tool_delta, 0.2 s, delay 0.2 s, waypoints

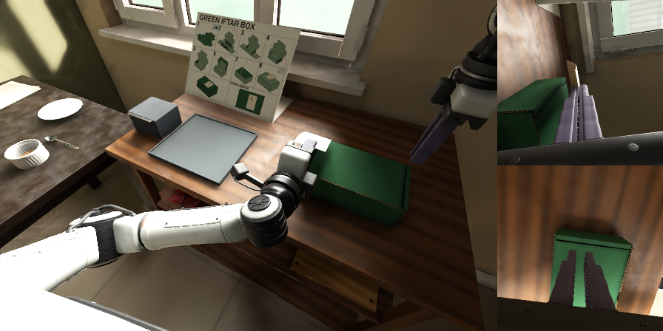R 367 333 340, 0 100 0, -48 0 -87, 12. L 144 347 389, 47 19 86, 9 -98 17, 0. Base. Head 17 47. Camera 479, 0 73 68, 100 0 0

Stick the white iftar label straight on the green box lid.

R500500500 L403499498500501499500 B500500500 E499500
